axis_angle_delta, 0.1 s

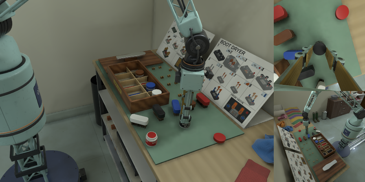R 728 -396 874, 0 0 -100, -51 -86 0, 49. Base. Camera 229 -1028 1525, 32 76 -56, 92 -39 0

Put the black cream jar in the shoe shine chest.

position: 0.0 0.1 1.0; rotation: 0.00 0.00 1.00 0.5; gripper: 3.9
base: 0.0 0.0 0.0
